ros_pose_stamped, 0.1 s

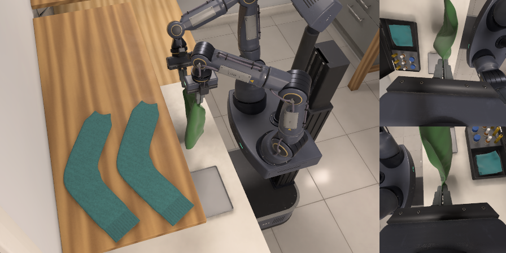R 384 -149 238, 0 62 -79, 100 -1 0, 2. L 387 31 353, 0 0 -100, -100 -1 0, 2. Base. Camera 724 866 1466, -20 -54 -82, -95 30 3
right_pose: {position: {x: 0.3844, y: -0.1492, z: 0.2383}, orientation: {x: -0.672, y: -0.665, z: -0.231, w: 0.230}}
right_gripper: {position: 0.0019}
left_pose: {position: {x: 0.3868, y: 0.0306, z: 0.3535}, orientation: {x: 0.709, y: -0.705, z: -0.001, w: 0.001}}
left_gripper: {position: 0.0019}
base: {forward: 0.0000, left: 0.0000, turn_left: 0.000}

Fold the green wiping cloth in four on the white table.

right_pose: {position: {x: 0.3825, y: -0.1534, z: 0.2429}, orientation: {x: -0.676, y: -0.670, z: -0.216, w: 0.216}}
right_gripper: {position: 0.0000}
left_pose: {position: {x: 0.3850, y: 0.0309, z: 0.3499}, orientation: {x: 0.709, y: -0.705, z: -0.001, w: 0.001}}
left_gripper: {position: 0.0000}
